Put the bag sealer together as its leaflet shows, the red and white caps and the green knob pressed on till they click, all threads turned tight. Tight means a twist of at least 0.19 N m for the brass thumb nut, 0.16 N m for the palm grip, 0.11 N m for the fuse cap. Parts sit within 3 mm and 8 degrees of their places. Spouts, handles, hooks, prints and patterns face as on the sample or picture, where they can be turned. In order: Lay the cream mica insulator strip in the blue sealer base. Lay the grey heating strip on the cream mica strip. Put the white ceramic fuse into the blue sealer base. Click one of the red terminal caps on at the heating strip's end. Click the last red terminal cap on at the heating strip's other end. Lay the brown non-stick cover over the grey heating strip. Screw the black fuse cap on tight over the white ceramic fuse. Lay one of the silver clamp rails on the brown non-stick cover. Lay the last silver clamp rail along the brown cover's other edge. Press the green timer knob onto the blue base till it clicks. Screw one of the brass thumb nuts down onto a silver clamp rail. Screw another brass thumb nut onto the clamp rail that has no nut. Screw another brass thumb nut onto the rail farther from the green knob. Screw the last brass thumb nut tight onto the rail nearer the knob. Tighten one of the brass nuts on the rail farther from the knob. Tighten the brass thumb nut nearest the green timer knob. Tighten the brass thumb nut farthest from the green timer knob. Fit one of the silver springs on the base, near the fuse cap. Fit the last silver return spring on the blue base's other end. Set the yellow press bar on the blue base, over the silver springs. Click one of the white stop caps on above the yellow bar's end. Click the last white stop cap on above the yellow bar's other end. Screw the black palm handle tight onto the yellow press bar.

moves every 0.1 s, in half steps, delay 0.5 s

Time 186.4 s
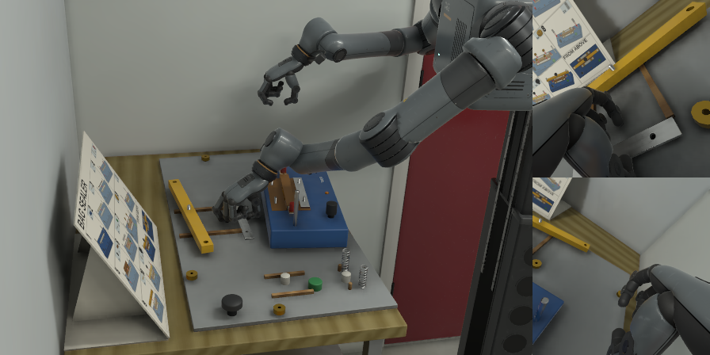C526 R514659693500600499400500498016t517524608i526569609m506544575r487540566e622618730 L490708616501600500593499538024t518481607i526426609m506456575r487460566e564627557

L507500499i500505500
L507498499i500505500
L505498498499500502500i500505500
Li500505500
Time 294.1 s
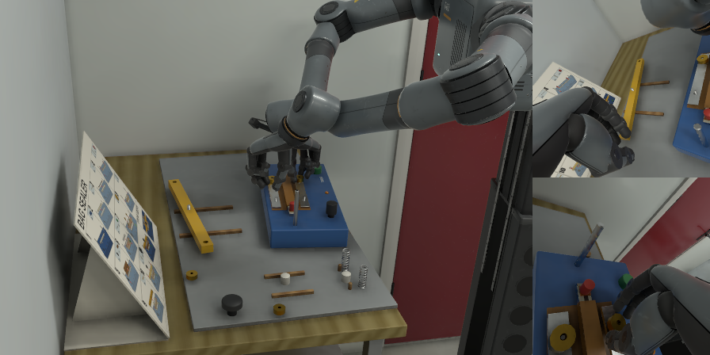C526 R528688643500600500562500578024t517527624i525567625m506567624r487540566e549601692 L507659573500600500583500444012t516467624i525439625m506439624r487460567e582580494

R501500503500608500500t501506498i500497499m500498499r500500497
R501498503500608500500t502507499i500496500m500498500r500500497
R501500503500610500500t502508498i500495499m500497499
R502500501500610500500t502509498m500497499r500500497e540500567
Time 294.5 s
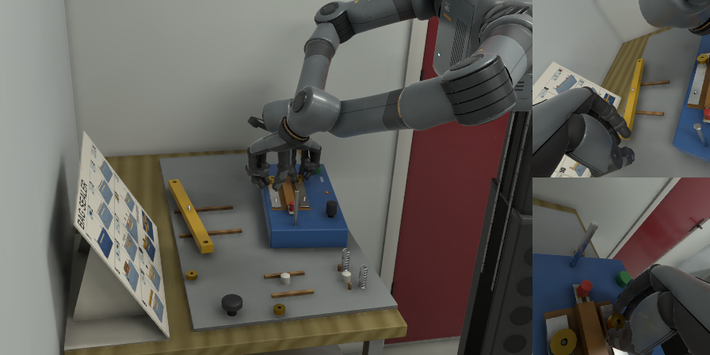C526 R528689643500600499573501568020t517528624i525565624m506565624r487540566e550602692 L507659573500600500583500444012t516467624i525439625m506439624r487460567e582580494

R502500501500610500500t502510497i500494498m500497499r500500497
R502498501500610500500t502511497m500497499
R502498501497610501500t502512497i499494498m500496499r500501498e563486575
R502500501499608502500r500501498
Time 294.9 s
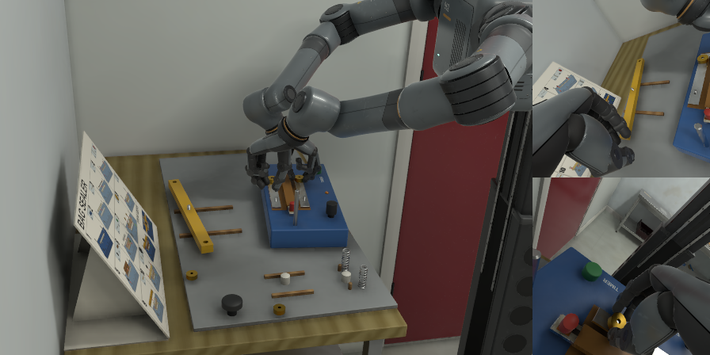C526 R528689643499600500600501495018t516530623i525564625m506563624r487541562e554604699 L507659573500600500583500444012t516467624i525439625m506439624r487460567e582580494

R502500501499602502500t503511497
R502500501499596502500
R502500501499588502500i499493498r500501499e559502535
R503500499499580502500
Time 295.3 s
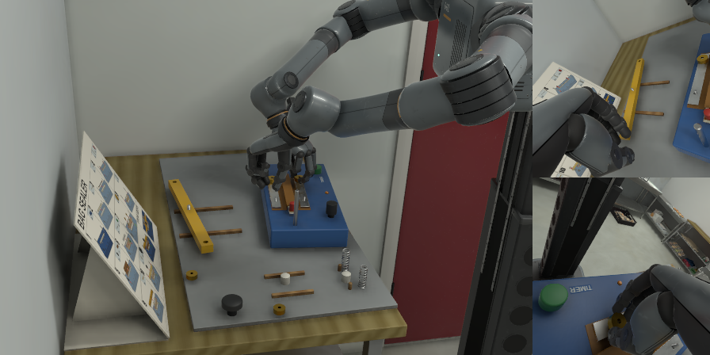C526 R528689643500600501563501422016t516530623i525564624m506563623r487541559e565604714 L507659573500600500583500444012t516467624i525439625m506439624r487460567e582580494

R503500497499578502500
R502498496499582502500e590580501
R502498496499586502500
R502498496501594503500
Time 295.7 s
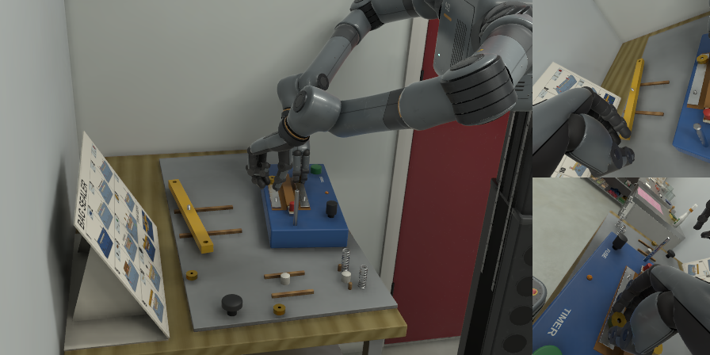C526 R528689643500600501493501400016t516531623i525564624m506563624r487542557e577600727 L507659573500600500583500444012t516467624i525439625m506439624r487460567e582580494

R502498496501604503500
R501498498501610503500
R499498497501612503500
R498498499504610502500e527578383
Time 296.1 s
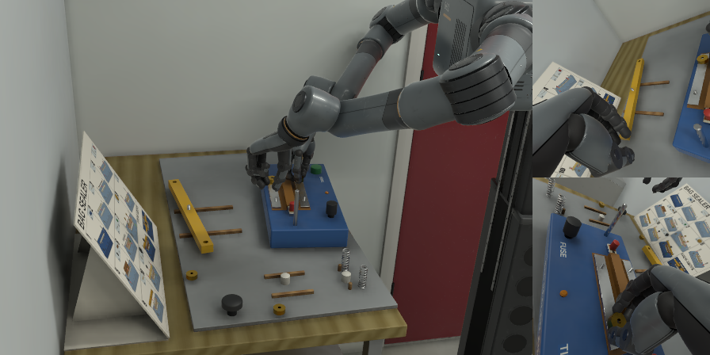C526 R528688643501600500437501423016t516531623i525564624m506563624r486542556e593611730 L507659573500600500583500444012t516467624i525439625m506439624r487460567e582580494

R498498499504610502500
R498498499502610501500e492550373
R498498499502608501500
R500496500504576502500
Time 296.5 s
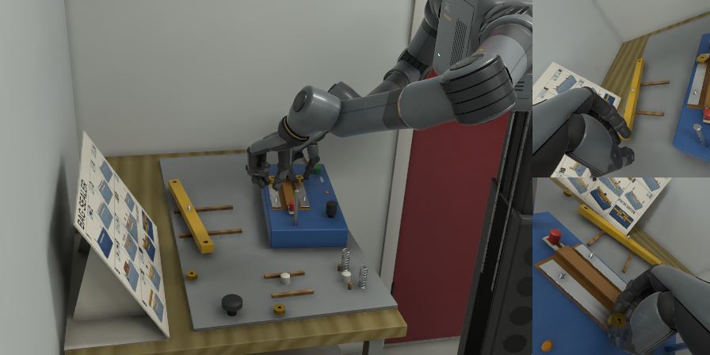C526 R528688643501600499400501490016t516531623i525564624m506563624r486542556e612634716 L507659573500600500583500444012t516467624i525439625m506439624r487460567e582580494

R501496498502534501500
Rt502510498
Rt502507499i500495499m500498499
hold
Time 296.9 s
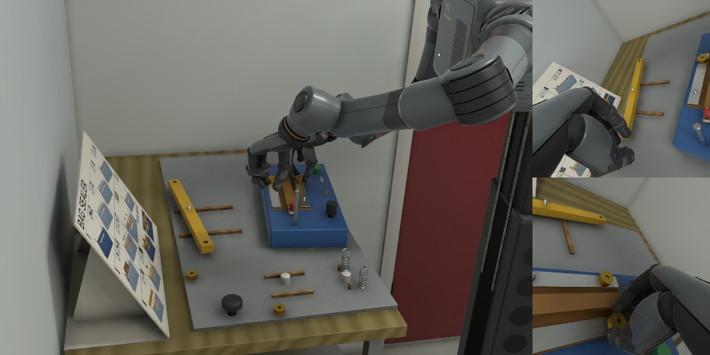C526 R528689643500600498425501567016t517530623i525564624m506562623r486542556e615648690 L507659573500600500583500444012t516467624i525439625m506439624r487460567e582580494

hold
hold
R500496500
hold
